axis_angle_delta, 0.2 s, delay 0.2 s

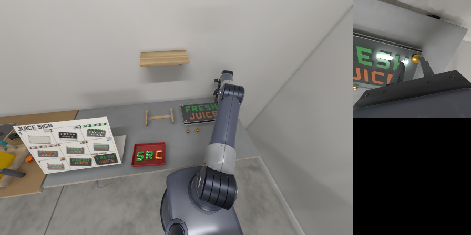R 667 -289 72, 0 0 -100, 52 -86 0, 42. Base. Head -8 52. Camera 17 141 749, 61 -8 -79, -14 -99 0

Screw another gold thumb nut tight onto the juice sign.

position: -6.6 6.6 0.4; rotation: 0.00 0.00 1.00 17.4
base: 0.0 0.0 0.0
head: 0.1 0.0
